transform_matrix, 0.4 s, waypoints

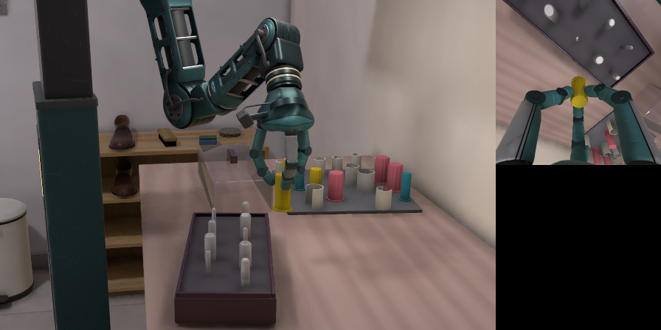R 220 -339 938, 0 1 -100, 14 99 1, 22, tips 0 -18 152, 17 10 152, -17 10 152. Base. Camera -190 -1309 1279, 32 90 -29, 94 -33 1
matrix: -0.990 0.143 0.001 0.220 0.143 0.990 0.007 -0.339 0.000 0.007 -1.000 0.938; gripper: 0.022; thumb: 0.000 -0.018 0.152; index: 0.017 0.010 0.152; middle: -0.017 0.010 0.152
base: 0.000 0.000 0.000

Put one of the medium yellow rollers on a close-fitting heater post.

matrix: -0.972 0.236 -0.001 0.126 0.236 0.972 -0.004 -0.455 0.000 -0.004 -1.000 0.943; gripper: 0.007; thumb: 0.000 -0.008 0.147; index: 0.005 0.002 0.145; middle: -0.005 0.003 0.145
